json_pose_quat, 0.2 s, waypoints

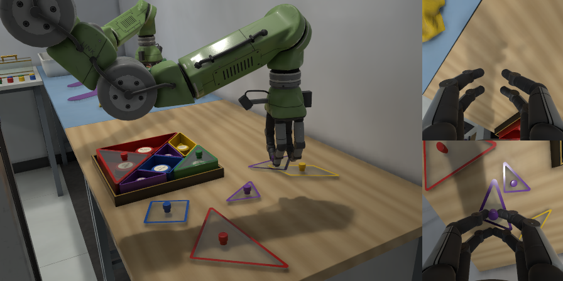R 451 -269 119, 0 -1 -100, 34 94 -1, 11, tips 18 -12 146, 18 15 146, -18 5 143, -18 -5 143. L 412 454 135, 0 0 -100, 63 -78 0, 30, tips 18 23 146, 18 -23 146, -18 -23 147, -18 23 147. Base. Camera 2 -852 444, 41 84 -36, 89 -45 -5
{"right": {"position": [0.451, -0.269, 0.119], "rotation": [0.000, -0.173, -0.985, 0.005], "gripper": 0.011, "thumb": [0.018, -0.012, 0.146], "index": [0.018, 0.015, 0.146], "middle": [-0.018, 0.005, 0.143], "ring": [-0.018, -0.005, 0.143]}, "left": {"position": [0.412, 0.454, 0.135], "rotation": [0.000, -0.942, -0.334, 0.001], "gripper": 0.030, "thumb": [0.018, 0.023, 0.146], "index": [0.018, -0.023, 0.146], "middle": [-0.018, -0.023, 0.147], "ring": [-0.018, 0.023, 0.147]}, "base": [0.000, 0.000, 0.000]}

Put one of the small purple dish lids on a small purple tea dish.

{"right": {"position": [0.449, -0.216, 0.118], "rotation": [0.000, 0.040, -0.999, 0.001], "gripper": 0.000, "thumb": [0.018, 0.005, 0.138], "index": [0.018, -0.011, 0.134], "middle": [-0.018, -0.010, 0.136], "ring": [-0.018, 0.009, 0.135]}, "left": {"position": [0.411, 0.454, 0.135], "rotation": [0.000, -0.942, -0.334, 0.000]}}
